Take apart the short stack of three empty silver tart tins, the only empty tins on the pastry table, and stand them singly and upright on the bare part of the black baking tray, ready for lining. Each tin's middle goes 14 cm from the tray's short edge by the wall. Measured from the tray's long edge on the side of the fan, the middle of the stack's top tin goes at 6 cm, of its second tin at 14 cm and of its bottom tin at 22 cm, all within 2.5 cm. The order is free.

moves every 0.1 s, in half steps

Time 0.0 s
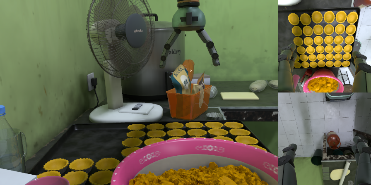C513 R721535443500600500401500516126t500425646i512574647m488574647e710502369 L534525436500600500599500484126t500575645i512426647m488426647e509454361

R502498499 L502496496t500499500i500501500m500501500
L506502495501506502500t500491500i500509500m500509500
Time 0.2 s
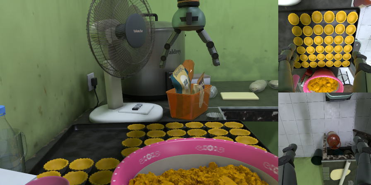C513 R721535444500600500401500516126t500425646i512574647m488574647e710502369 L534525436500600500599500484126t500574646i512427647m488427647e509454361

L515512496504514502500t500488500i500512500m500512500
R502500496 L526522494507526502500t500489500i500511500m500511500
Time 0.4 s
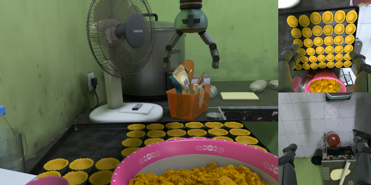C513 R721535444500600500401500516126t500425646i512574647m488574647e710502369 L536527436499600502597501477113t500566646i512436647m488436647e510457361

L536530496510538502500t500491500i500511500m500511500
L547536503512548505500t500493500i500511500m500511500
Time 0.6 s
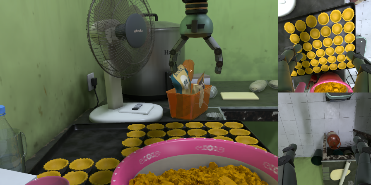C513 R721535443500600500401500516126t500425646i512574647m488574647e710502369 L539531437499600506593503462102t500561646i512441647m488441647e511461359

L557538510516556507500t500494500i500511500m500511500
L561532517522558511500t500494500i500504500m500504500
